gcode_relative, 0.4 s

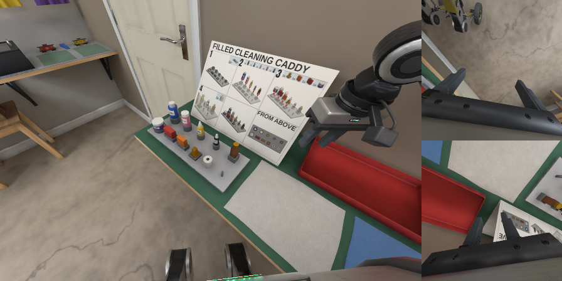R 335 -286 143, 13 0 -99, 9 100 1, 40. L 273 419 205, 0 0 -100, 0 100 0, 110. Base. Head -5 48. Camera 119 -7 414, 67 -6 -74, -9 -100 0

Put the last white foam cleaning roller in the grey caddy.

T1 G91 G1 X-25.2 Y-64.8 Z-1.1 A0.2 B1.6 C-14.9 S40.3
